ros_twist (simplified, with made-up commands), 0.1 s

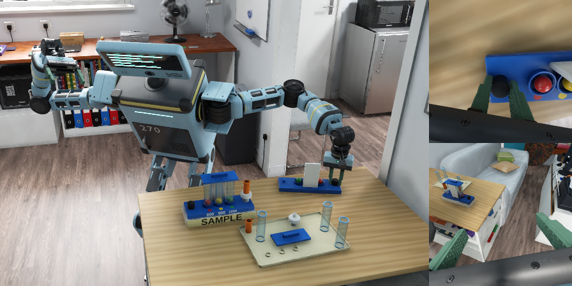R 306 -297 422, 58 70 -42, 81 -53 25, 110. L 81 753 36, -1 0 -100, -5 -100 0, 27. Base. Camera 1662 726 975, -85 -26 -46, -30 95 1

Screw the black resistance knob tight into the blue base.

right_twist: {linear: {x: 0.000, y: 0.000, z: 0.000}, angular: {x: 0.00, y: 0.00, z: 0.00}}
right_gripper: {position: 0.110}
left_twist: {linear: {x: 0.001, y: 0.000, z: 0.000}, angular: {x: -0.04, y: 0.04, z: -1.97}}
left_gripper: {position: 0.023}
cmd_vel: {linear: {x: 0.000, y: 0.000}, angular: {z: 0.00}}
